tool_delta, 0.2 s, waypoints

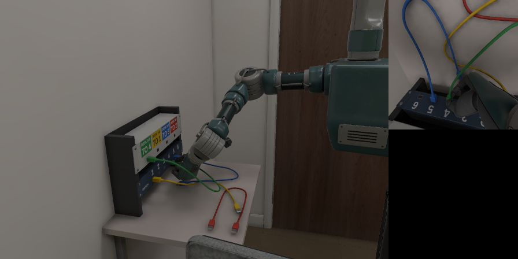R -80 426 970, -64 10 76, 1 99 -13, 0, tips 18 36 124, 16 57 125, 7 45 63, -10 42 56, -22 42 51. Base. Camera 503, -1 30 95, 100 4 0

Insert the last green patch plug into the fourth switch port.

R496497508500500500499t505534482i508466480m500500501r500500500l500500500 B500500500
